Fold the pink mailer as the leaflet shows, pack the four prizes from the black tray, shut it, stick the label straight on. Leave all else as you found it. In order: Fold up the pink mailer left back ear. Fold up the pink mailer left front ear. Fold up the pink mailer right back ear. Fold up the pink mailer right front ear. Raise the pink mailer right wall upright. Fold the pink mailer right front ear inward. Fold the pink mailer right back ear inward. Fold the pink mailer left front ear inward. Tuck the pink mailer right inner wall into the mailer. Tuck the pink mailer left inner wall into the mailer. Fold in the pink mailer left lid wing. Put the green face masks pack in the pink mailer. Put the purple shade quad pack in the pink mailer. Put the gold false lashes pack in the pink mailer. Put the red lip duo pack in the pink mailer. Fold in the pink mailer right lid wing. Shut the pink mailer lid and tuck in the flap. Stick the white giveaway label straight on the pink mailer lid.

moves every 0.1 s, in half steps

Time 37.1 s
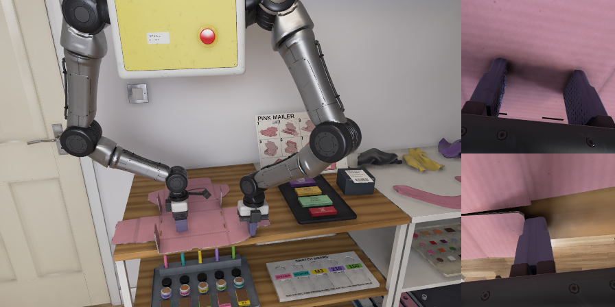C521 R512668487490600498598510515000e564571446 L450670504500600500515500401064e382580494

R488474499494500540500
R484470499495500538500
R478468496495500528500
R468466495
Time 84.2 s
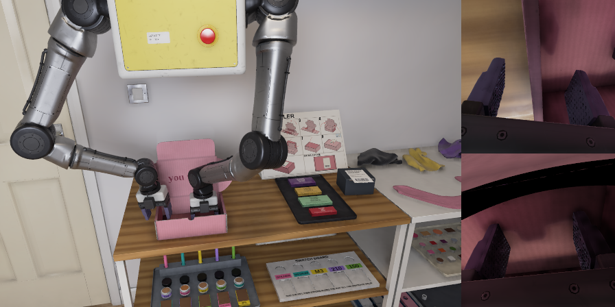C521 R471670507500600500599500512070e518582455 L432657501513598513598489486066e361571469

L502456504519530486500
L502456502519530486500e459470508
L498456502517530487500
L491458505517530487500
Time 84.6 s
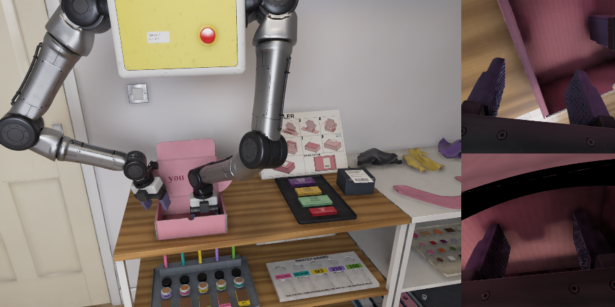C521 R471670507500600500599500512070e518581456 L432647501526594521591483463066e353564470

L484462503517530487500
L476466502517530485500
L470474501517530485500
L464482503517530485500
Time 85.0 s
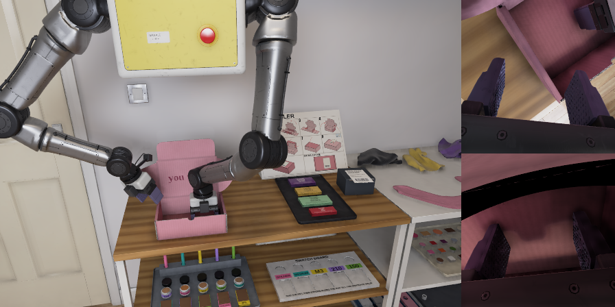C521 R471670507500600500599500512070e518581456 L427641502541588525579480442066e343556472

L464488503517530485500
L460492502517530487500
L460494500517530487500
L458496500517530485500
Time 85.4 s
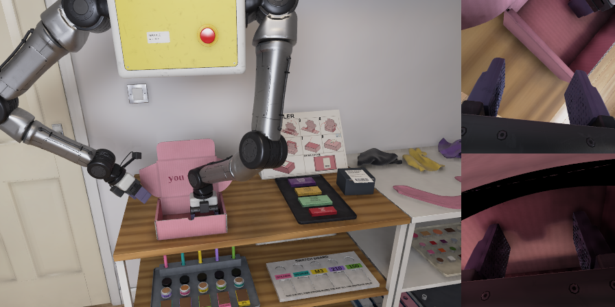C521 R471670507500600500599500512070e518581456 L419639502555580525561482423066e336547474

L460496500517530485500
L460496502517530487500
L460496500517530487500
L458496500517530485500
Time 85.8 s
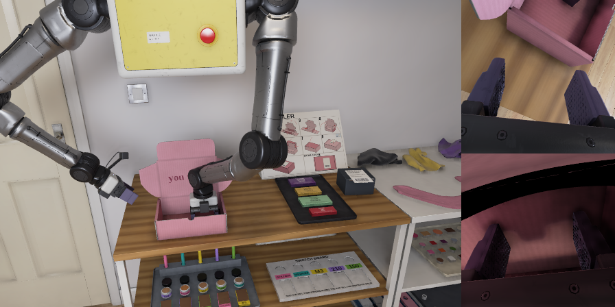C521 R471670507500600500599500512070e518581456 L410638502568570521541487410066e332542475

L464498519515526487500
L477500554513520491500
L488500583511516493500
L492502590509514493500
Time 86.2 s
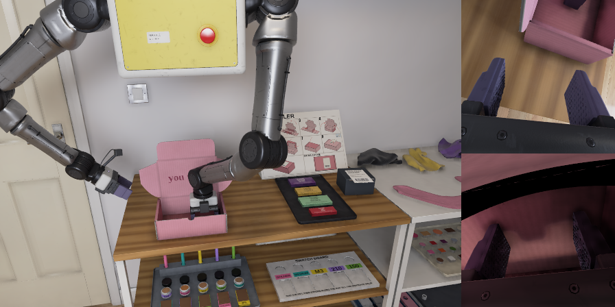C521 R471670507500600500599500512070e518581456 L406638514575564516526493404066e331541481

L492504592509514495500e513514553
L494504590509514495500
L511508577509514495500
L541518556509514493500
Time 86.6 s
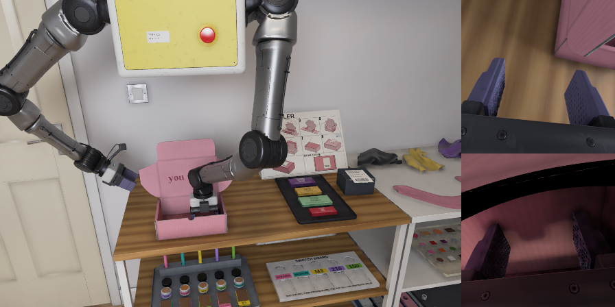C521 R471670507500600500599500512070e518581456 L407639531580559512516499401066e335544492

L549518533507512495500
L529510513
hold
hold
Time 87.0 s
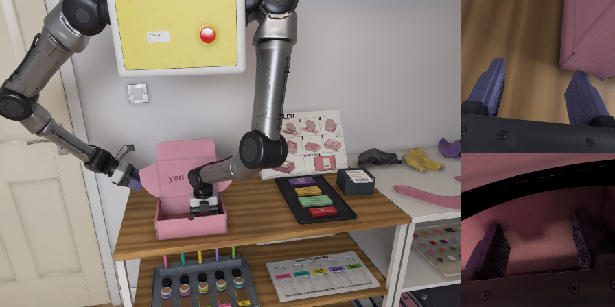C521 R471670507500600500599500512070e518581456 L412641534581557510512500401066e339549496

hold
L503500490
L510500479
L513500467
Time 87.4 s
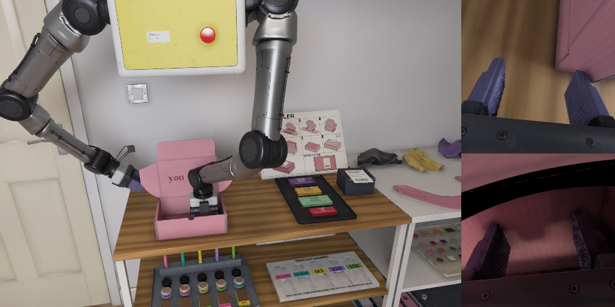C521 R471670507500600500599500512070e518581456 L414641531581558510512500401066e339549495

L514500461
L520500458
L530500461
L541500466
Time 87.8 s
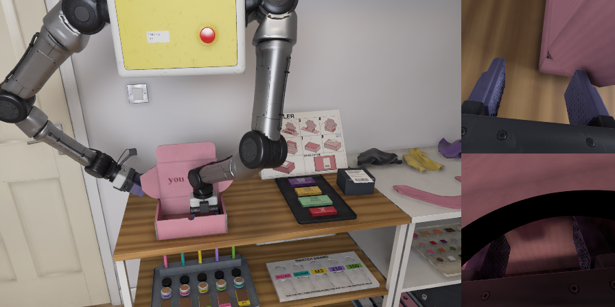C521 R471670507500600500599500512070e518581456 L418641523581558510512501401066e338550491

L549500472
L554498483
L553500493
L548498500
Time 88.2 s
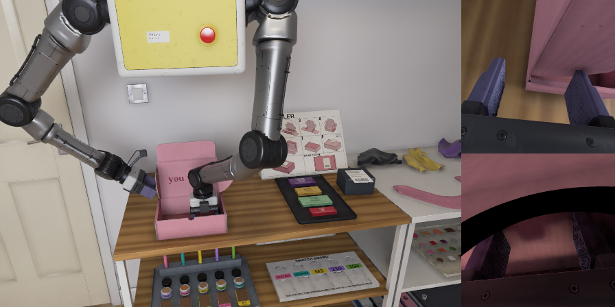C521 R471670507500600500599500512070e518581456 L428642519581558510512500401066e341553492

L544500502
L537500511
L530500521
L521500530
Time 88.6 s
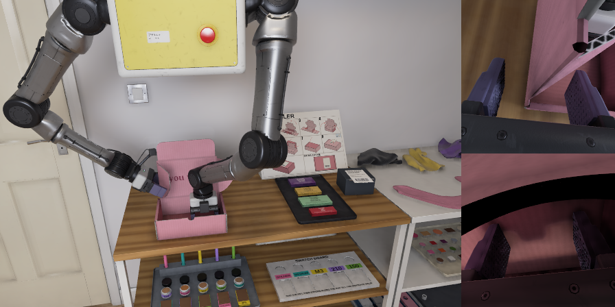C521 R471670507500600500599500512070e518581456 L436641522581557510512500401067e345556497

L515500530500500500473
L509500515
L503500494
hold
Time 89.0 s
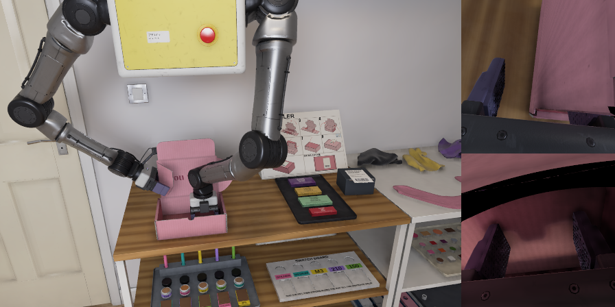C521 R471670507500600500599500512070e518581456 L437641524581557510512500401067e346556500

hold
hold
L500500502500500500460
L500500502500500500460
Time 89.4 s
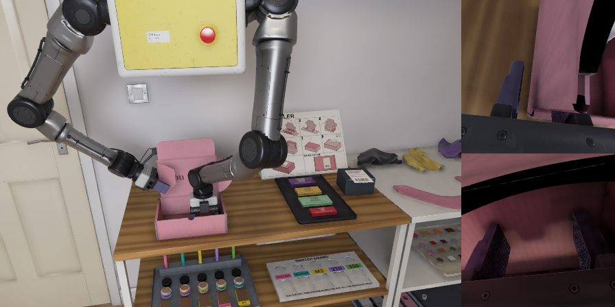C521 R471670507500600500599500512070e518581456 L438641523582557509511500401027e346556499

hold
hold
hold
hold
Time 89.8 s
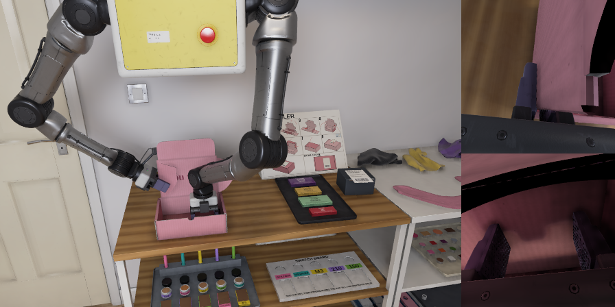C521 R471670507500600500599500512070e518581456 L438641523582557509511500401008e346556499

hold
hold
L500502502500496502536
hold
hold
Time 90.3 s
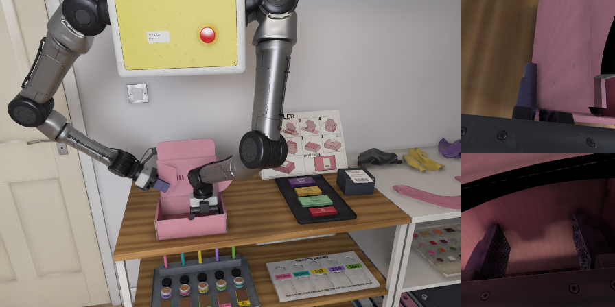C521 R471670507500600500599500512070e518581456 L438641523582557508511499401008e346556500

hold
hold
hold
L500500500
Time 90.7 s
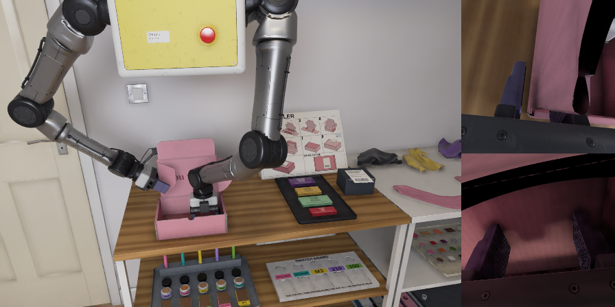C521 R471670507500600500599500512070e518581456 L438641523581557509512500401032e346556499

hold
hold
hold
L487500493500500500506
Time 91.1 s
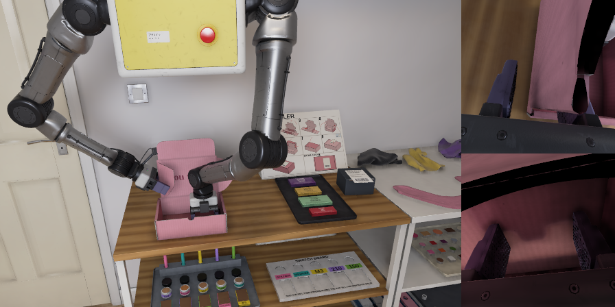C521 R471670507500600500599500512070e518581456 L437641523581558510512500401044e346556499

L460500476
L431500468
L417500466
R502490500500492500504 L414502470499500508481
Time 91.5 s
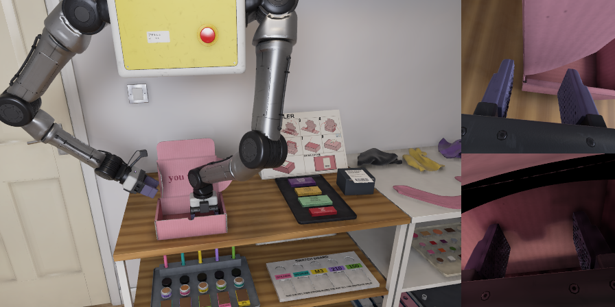C521 R471670507500600500599500512070e518581456 L425641518581558510512500401050e340552491

R502448500500478500500 L420504471498500522500
R500408502500468500500 L432504474497500532500
R500394500500466500500 L438504470497500536500
R508402501500468500500 L451500465495500534500
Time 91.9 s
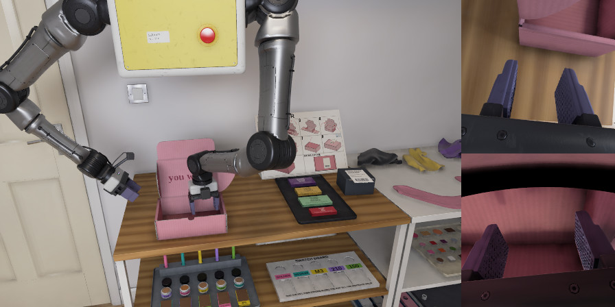C521 R471657507500600500596500528074e524580451 L412642512570571509512500401043e333542494

R524420500500470500500 L473492461495500530500
R540436504500472498500 L492488457495500528500
R562458506500472498500 L506486452495500530500e516490564
R588482506500468500500 L517482447495500534500e522506548
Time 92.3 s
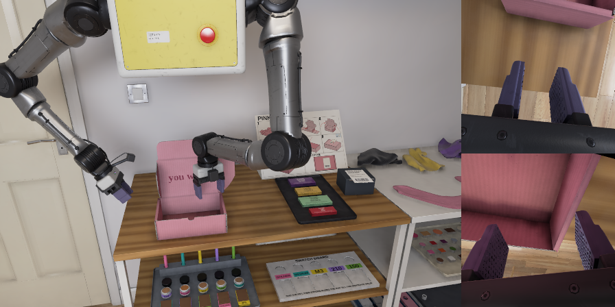C521 R479640508500600500587499550074e535580450 L406639503551586507513501401030e334535509

R610500508498466500500 L527480442495502536500e524520528
R614506508498466500500 L531480441495502538500e523534508
R610508510500464500500 L527478440495500538500e525544490
R610508508500464500500 L529476440495500538500e528552476
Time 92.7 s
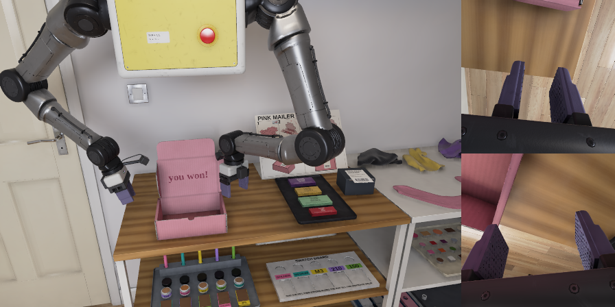C521 R502641509500600500571500571074e558576453 L412635490526597503512500401030e338541511

R609508514500466500500 L529476444495500538500e533560469
R609510518500466500500 L527476444495500538500
R606514526500464500500 L520482458497500528500
R603518533500464500500 L510492483
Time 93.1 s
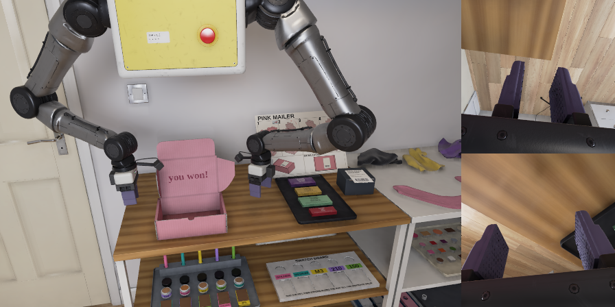C521 R522643512500600500553500585074e579567459 L417630480503600500512500401030e346553507

R599522541500466500500
R596522545500466500500
R600522545500466500500
R600522545500466500500
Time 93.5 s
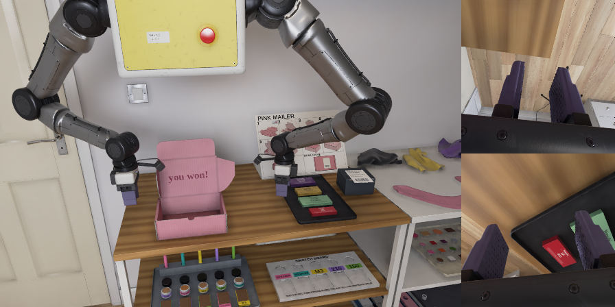C521 R546648522500600500527500596074e592559469 L418630479500600500512500401030e347554507

R599522543500464500500 L500500500
R598522545500464500500
R600520545500464500500
R598520545500466500500
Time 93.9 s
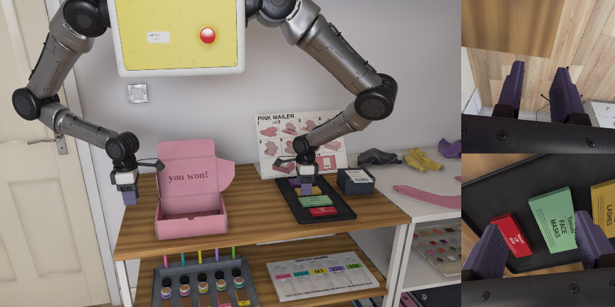C521 R568652531500600500501500600074e599552478 L418629479500600500512500401030e347554507

R573516533500474500500
R533508513
R504502500
hold
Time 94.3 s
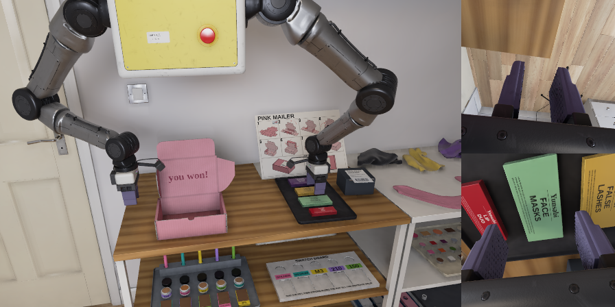C521 R577654535500600500489500599074e601550482 L418629479500600500512500401030e347554507

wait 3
R498500500
hold
R498500500
hold
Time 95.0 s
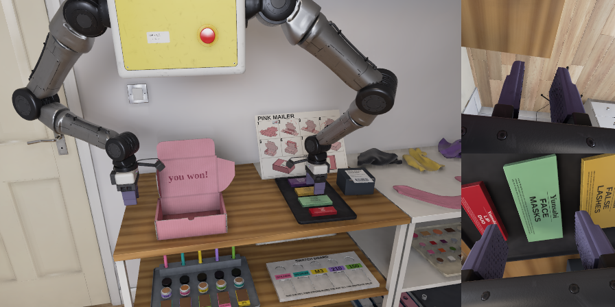C521 R577654535500600500489500599074e601550482 L418630479500600500512500401030e347554507

hold
hold
Re489512485
Re482522472
R498502498e479524468
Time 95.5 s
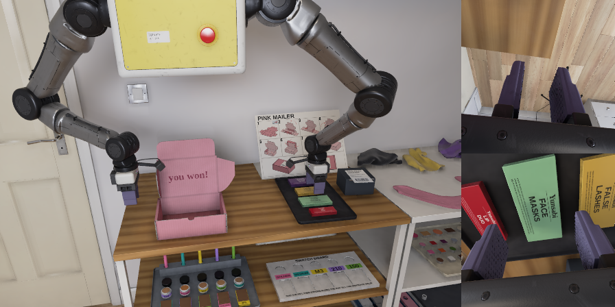C521 R577654535500600500489500599074e599553479 L418630479500600500512500401030e347554507

Re477524470
Re478522474
R500502498
hold
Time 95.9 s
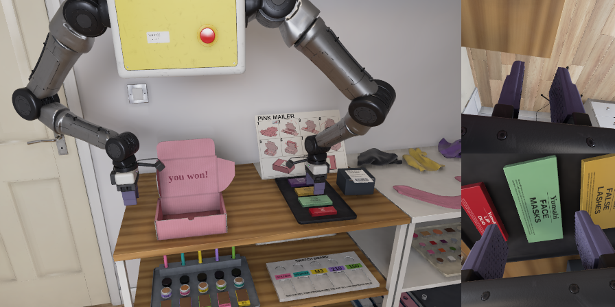C521 R577655535500600500489500599074e595557474 L418630479500600500512500401030e347554507

hold
hold
hold
R506542503500498498496
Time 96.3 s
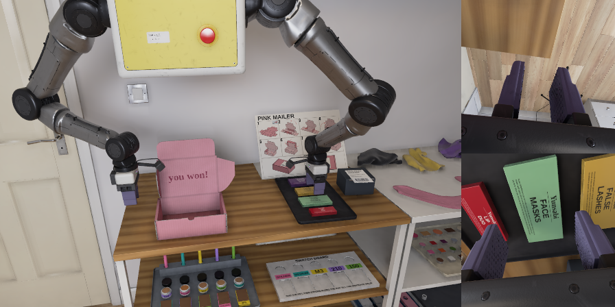C521 R577655535500600500489500599074e595557474 L418630479500600500512500401030e347554507

R512578503
R506572501
R502542500
R502520500
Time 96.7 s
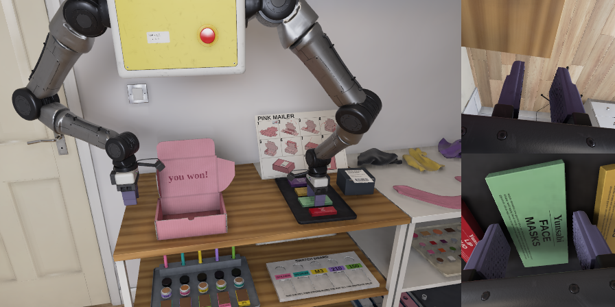C521 R578668535501600500488500599070e588563479 L418630479500600500512500401030e347554507

R500512500
hold
hold
R500500500500500500496
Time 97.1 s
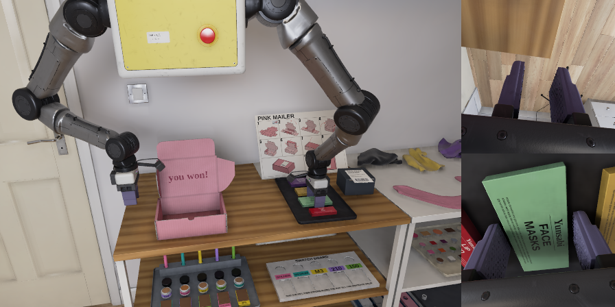C521 R578669535501600500488500599066e587564479 L418630479500600500512500401030e347554507

R500500500
R500500500500500500496
hold
R500500500500500500496
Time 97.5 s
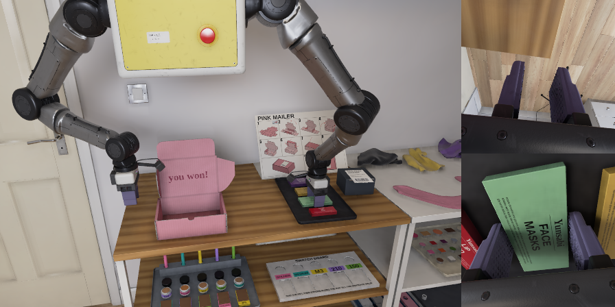C521 R578669535501600500488500599058e587564479 L418630479500600500512500401030e347554507

hold
R500500500500500500496
hold
R500492500500500500496
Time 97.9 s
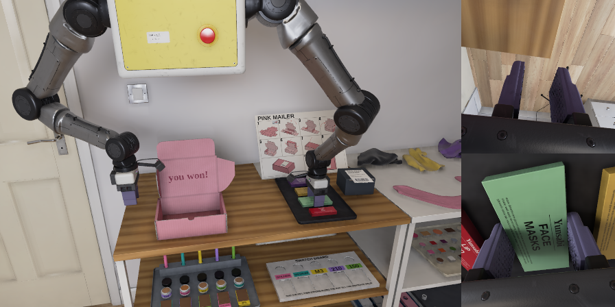C521 R578669535501600500488500599057e587564479 L418630479500600500512500401030e347554507

R498456500
R494418497
R471410487
R440430475e519476464
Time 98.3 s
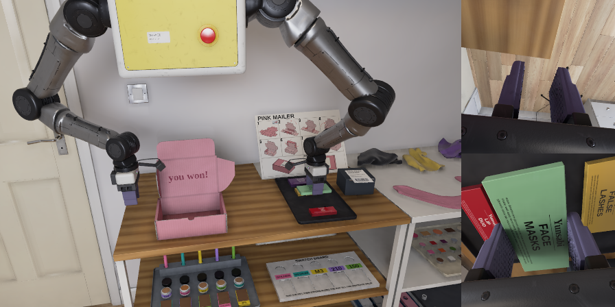C521 R574654534501600500488500599057e595557475 L418630479500600500512500401030e347554507

R413458462e495500461
R401480459
R399490459
R399490459
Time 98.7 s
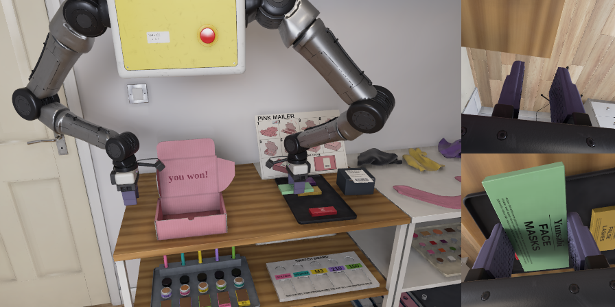C521 R557649526501600500488500599057e592559467 L418630479500600500512500401030e347554507

R399490457
R399490457
R399492457
R399492461e442534471
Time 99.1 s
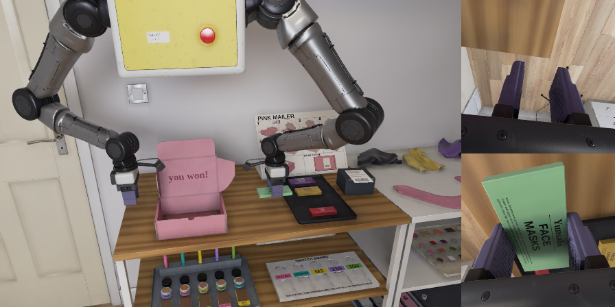C521 R533647516501600500488500599057e583565462 L418630479500600500512500401030e347554507

R399494465e436536474
R394496470e431538482
R393498480e426538491
R393498484e422536497
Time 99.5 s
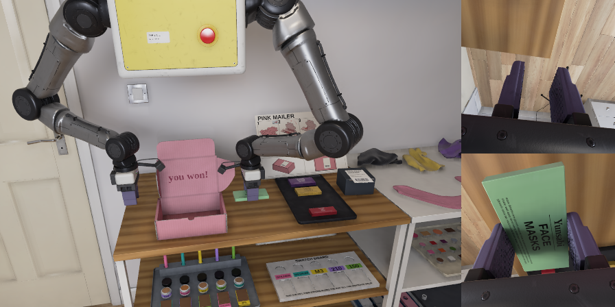C521 R513646511501600500489500599057e568573458 L418630479500600500512500401030e347554507

R393500486e420532499
R393500484e418530501
R391500486500498502500e415526502
R391500486
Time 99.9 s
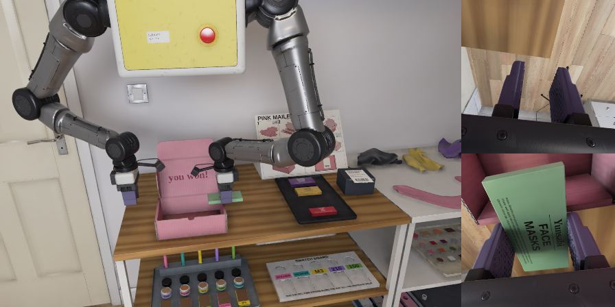C521 R487646508500600500488500599057e551579458 L418629479500600500512500401030e347554507

R393500486
R393500486
R393500486
R401500487
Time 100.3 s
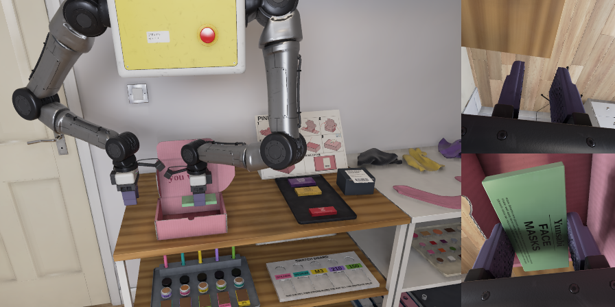C521 R465647505500600500488500599057e533583460 L418630479500600500512500401030e347554507

R437498490
hold
R502500500
hold
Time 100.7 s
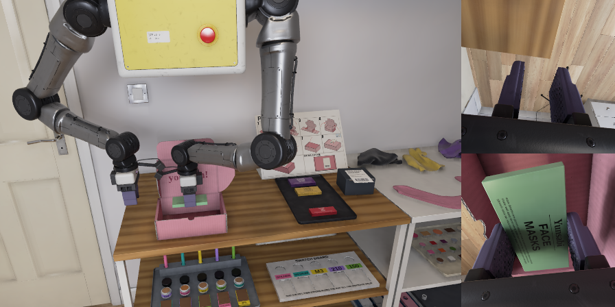C521 R460646505500600500488500599057e526583460 L418630479500600500512500401030e347554507

R500506500
R500540500
R502576500
R502592500
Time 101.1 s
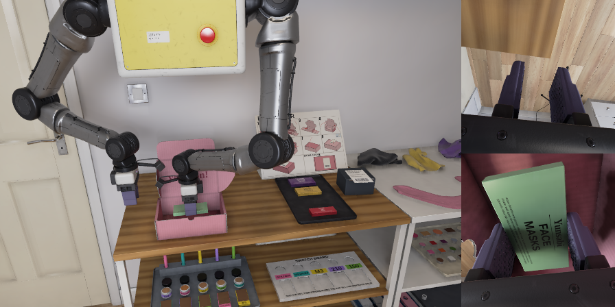C521 R460657505500600500488500599057e525583463 L418630479500600500512500401030e347554507

R500588500500500500500
R500564500
R500536500
R500516500
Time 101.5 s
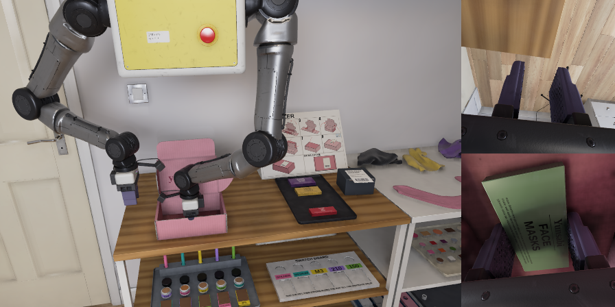C521 R460669505500600500488500599057e521584467 L418630479500600500512500401030e347554507

R502508500500500500514
hold
hold
hold
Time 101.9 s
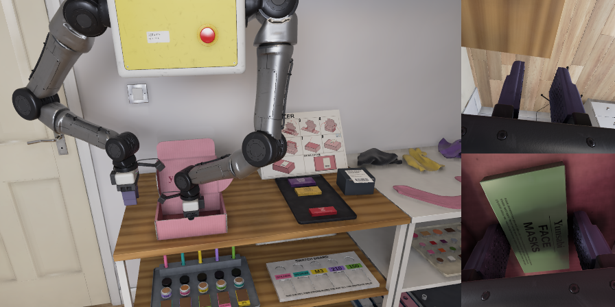C521 R460670505500600500488500599071e521584468 L418630479500600500512500401030e347554507

hold
hold
R500492500
R500454500
R502414500
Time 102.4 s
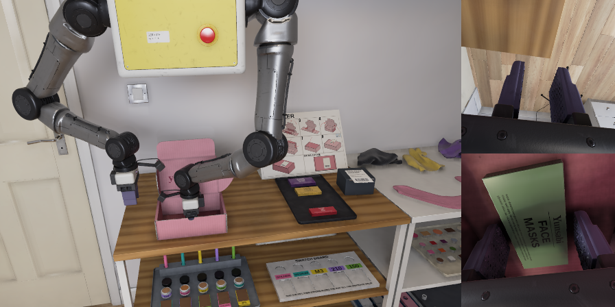C521 R460666505500600500488500599071e522584466 L418630479500600500512500401030e347554507

R516398501
R538408505
R569438510
R595468513
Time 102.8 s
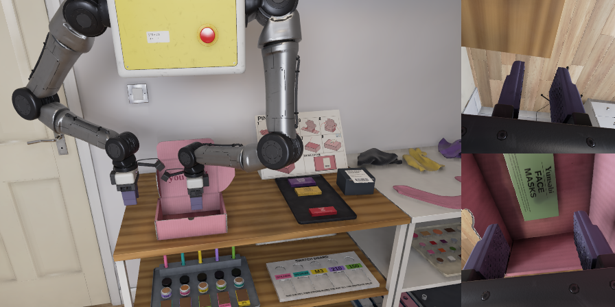C521 R465649505500600500488500599071e533583460 L418630479500600500512500401030e347554507

R609490514e586488486
R611498514
R609500514
R611500516
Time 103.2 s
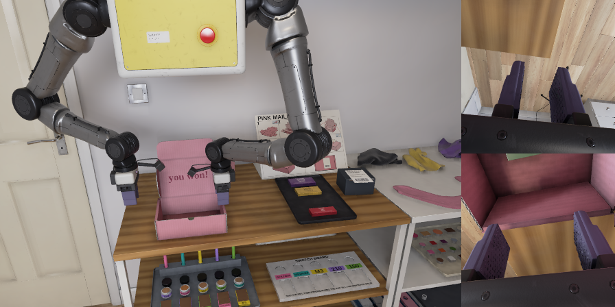C521 R490646509500600500488500599071e551579458 L418629479500600500512500401030e347554507

R611500514
R609500514
R606500522
R604502529
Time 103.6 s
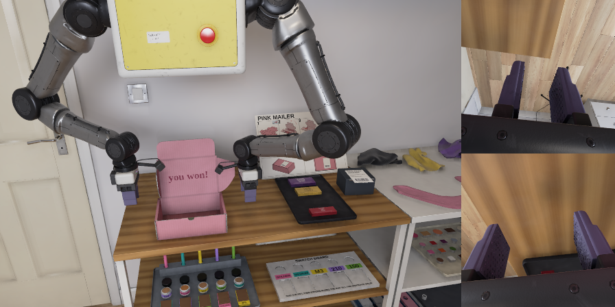C521 R514646512500600500488500599071e569573459 L418630479500600500512500401030e347554507

R598504545e556474521
R589506562500502500500
R575508577
R571510587
